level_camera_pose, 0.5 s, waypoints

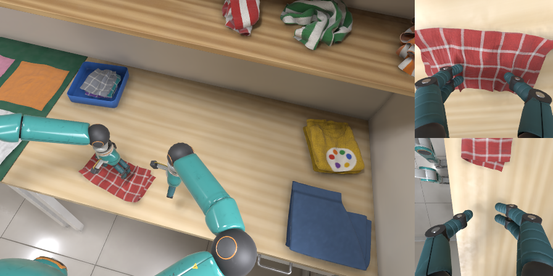R -63 927 394, -13 99 6, 19 -4 98, 39, tips 0 -29 146, 12 28 147, -12 27 146. L -294 1012 487, 1 100 0, -89 1 45, 74, tips 0 46 146, 12 -45 147, -12 -45 147. Base. Camera 1842, 5 84 53, 100 -6 0
R484732348487599506519496598039t500500500i500500500m500500500 L426753372501600500411501545074t500500500i500500500m500500500 B500500500

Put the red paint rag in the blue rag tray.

L427754370501600500411501545052t500485499i500512499m500512499
